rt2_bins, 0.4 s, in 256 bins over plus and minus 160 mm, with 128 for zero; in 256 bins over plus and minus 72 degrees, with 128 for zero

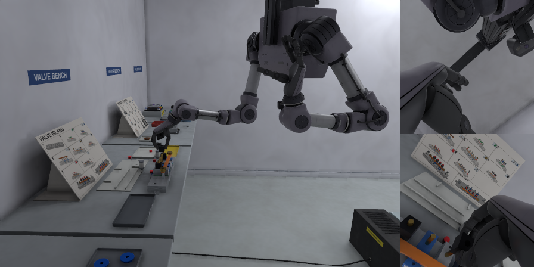R 524 -263 141, 0 0 -100, 96 -29 0, 23, tips 14 27 124, 22 64 125, 5 65 125, -12 42 56, -28 40 51. L 244 277 573, 76 -17 62, 61 -13 -78, 96, tips 15 12 123, 26 -105 124, 5 -106 125, -16 -106 122, -40 -102 103. Base. Camera 707 1095 545, -26 -93 -24, -96 27 1

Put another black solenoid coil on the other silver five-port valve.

0 128 129 117 128 128 127 235 128 128 128 128 128 128 128 128 128 128 128 128 128 128 128 128 128 128 128 128 128 0 128 128 128 128 128 128 128 128 128 128 128 128 128 128 128 128 128 128
